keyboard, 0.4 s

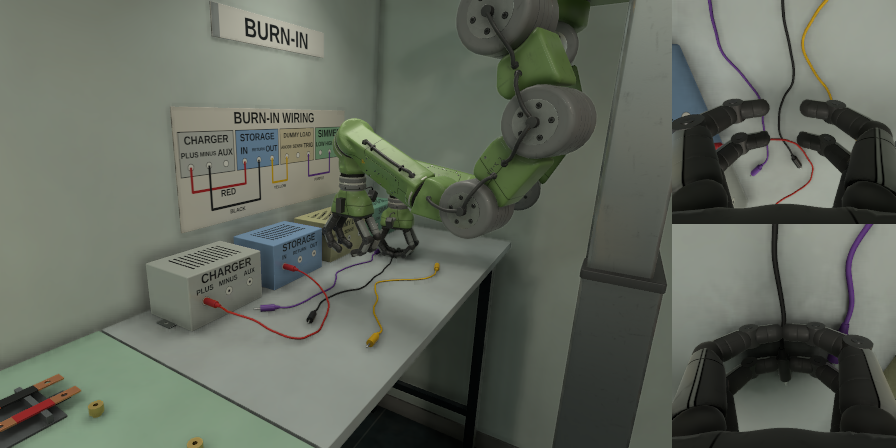R 177 400 1151, -1 100 0, -92 -1 39, 0, tips 18 -7 130, 18 6 130, -18 11 129, -18 -13 130. L 38 306 902, 0 100 1, 76 0 -65, 27, tips 19 22 131, 18 -21 130, -18 -22 131, -18 22 131. Base. Camera 397, 0 25 97, 100 -1 0

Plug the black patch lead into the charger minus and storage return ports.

R> r5 w1 thumb 0 2 -2 index 0 -3 -3 middle 0 -3 -3 ring 0 2 -2 L> x1
